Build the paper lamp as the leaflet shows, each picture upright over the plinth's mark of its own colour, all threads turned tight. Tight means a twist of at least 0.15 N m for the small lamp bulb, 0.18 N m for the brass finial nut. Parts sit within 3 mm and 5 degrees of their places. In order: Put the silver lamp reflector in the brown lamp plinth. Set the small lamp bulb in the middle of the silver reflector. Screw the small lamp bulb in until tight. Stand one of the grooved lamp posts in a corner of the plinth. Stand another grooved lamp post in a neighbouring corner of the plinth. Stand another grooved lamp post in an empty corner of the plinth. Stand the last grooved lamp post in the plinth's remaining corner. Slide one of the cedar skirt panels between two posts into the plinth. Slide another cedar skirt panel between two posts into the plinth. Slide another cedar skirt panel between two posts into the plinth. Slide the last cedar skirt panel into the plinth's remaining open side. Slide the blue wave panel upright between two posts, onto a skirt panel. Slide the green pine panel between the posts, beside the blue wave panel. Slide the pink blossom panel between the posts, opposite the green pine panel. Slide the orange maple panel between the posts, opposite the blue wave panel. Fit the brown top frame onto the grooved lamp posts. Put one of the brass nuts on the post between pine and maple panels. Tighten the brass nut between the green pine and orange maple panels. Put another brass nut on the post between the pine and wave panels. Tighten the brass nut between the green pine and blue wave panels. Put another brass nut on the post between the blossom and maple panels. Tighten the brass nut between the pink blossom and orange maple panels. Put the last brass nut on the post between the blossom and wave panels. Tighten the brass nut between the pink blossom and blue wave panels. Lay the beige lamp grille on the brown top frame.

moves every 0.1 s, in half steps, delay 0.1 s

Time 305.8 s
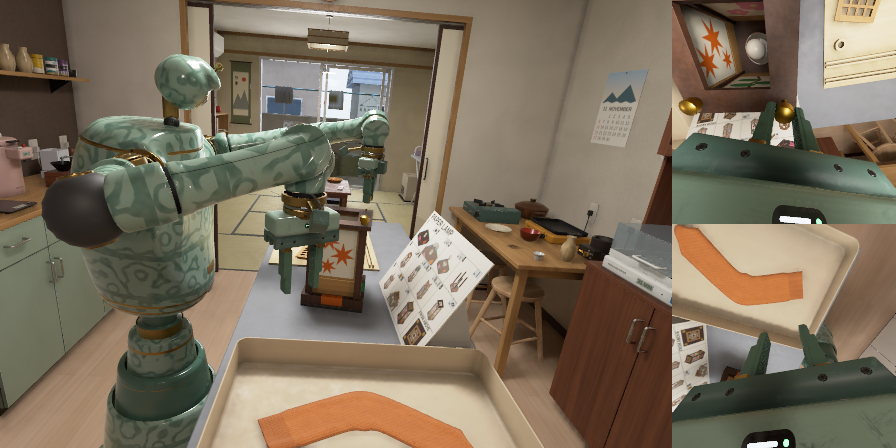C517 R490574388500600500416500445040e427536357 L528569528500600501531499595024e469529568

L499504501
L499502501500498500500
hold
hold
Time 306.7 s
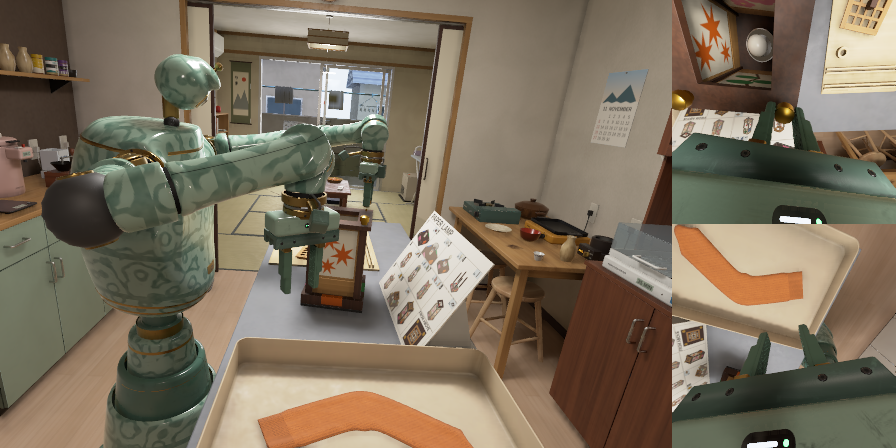C517 R490574388500600500416500445040e427536357 L528572528500600501523499597024e469531569

L499508501
L497508500
L497508500
L500506500
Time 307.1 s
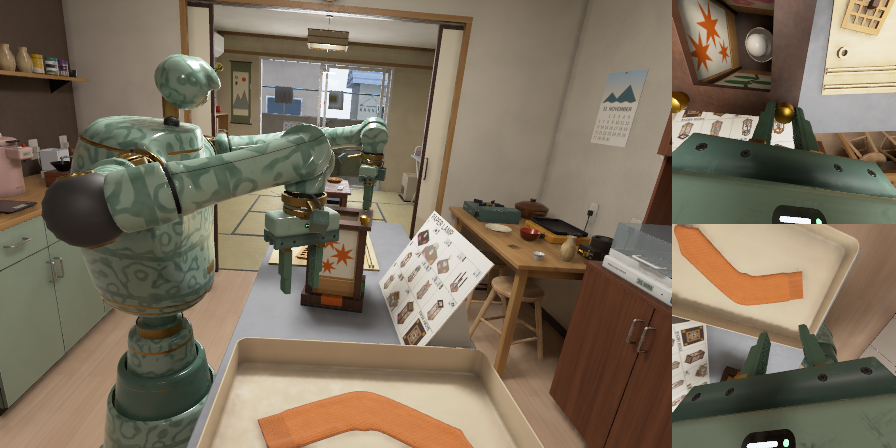C517 R490574388500600500416500445040e428536357 L528574528500600501523499597024e469532569

hold
L499498501
hold
hold
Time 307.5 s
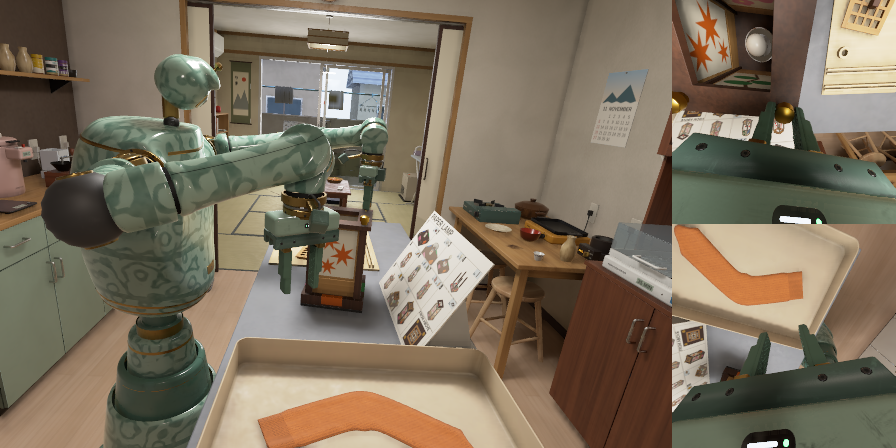C517 R490574388500600500416500445040e427536357 L528574528501600501523499597024e469532569

hold
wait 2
L499500499500546500500
L499500499500590500500
L497500500500610500500
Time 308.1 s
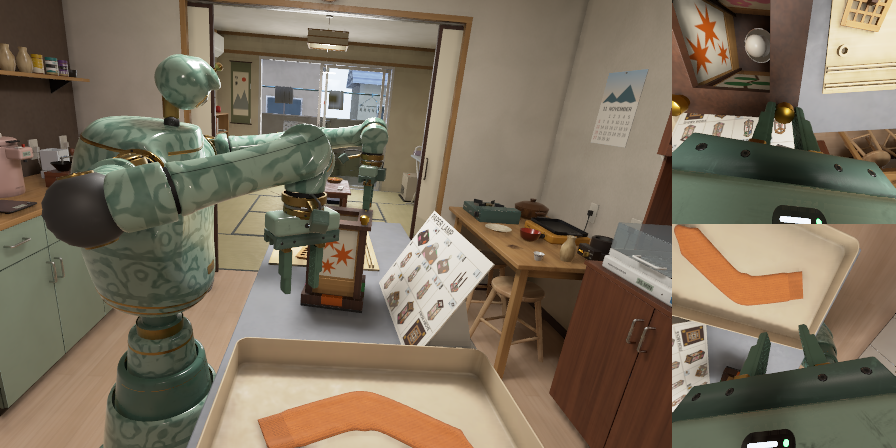C517 R490574388500600500416500445040e428536357 L528574528501600501534499594024e469532570

L497500500500610500500
L499500501500614500500
L499500501500614500500
L499500501500612500500
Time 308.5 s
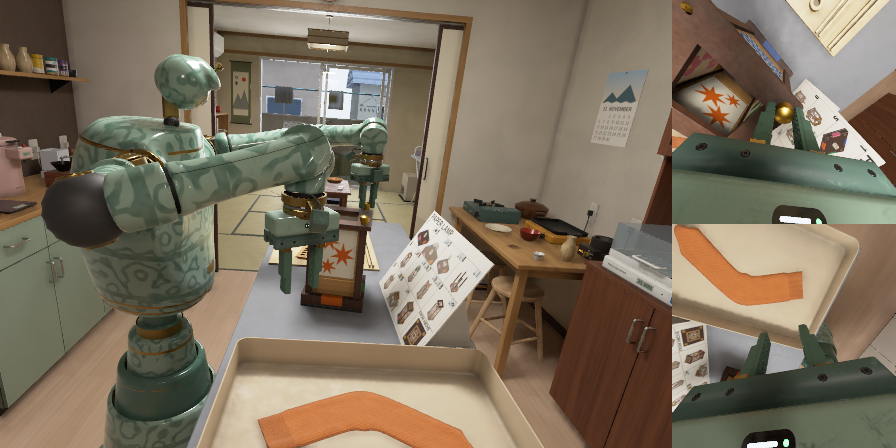C517 R490574388500600500416500445040e428536357 L527574528500600501591499541024e469529570

L499500501501612499500
L499502501501612499500
L499502501500612500500
L500502500500612500500
